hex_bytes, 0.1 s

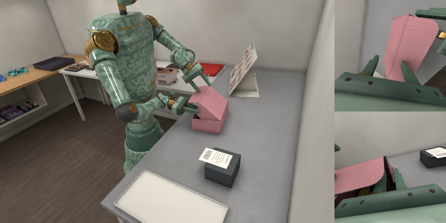R 87 542 864, 89 12 -44, -45 4 -89, 22. L 139 467 965, 55 80 -22, -74 60 32, 62. Base. Camera 671, -7 52 85, 99 13 0

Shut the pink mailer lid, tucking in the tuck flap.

8037FB7FC800800800CCC8008008008008008006F9800800800
